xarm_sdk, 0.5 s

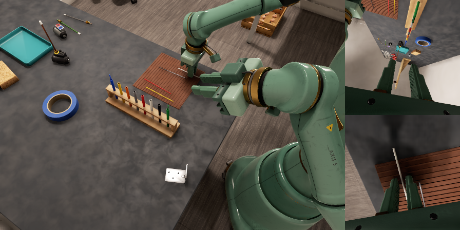R 410 -350 20, 0 0 -100, 55 84 0, 14. L 434 -76 290, 64 -52 -57, 59 80 -8, 26. Camera 517 250 705, -3 -52 -86, -100 4 1
right.set_servo_cartesian([410.1, -349.9, 19.7, 180.0, 0.2, 146.9])
right.set_gripper_position(105)
left.set_servo_cartesian([433.7, -76.5, 290.4, -172.3, 55.0, 150.1])
left.set_gripper_position(199)

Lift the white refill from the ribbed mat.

right.set_servo_cartesian([410.1, -350.7, 15.2, 180.0, 0.3, 146.9])
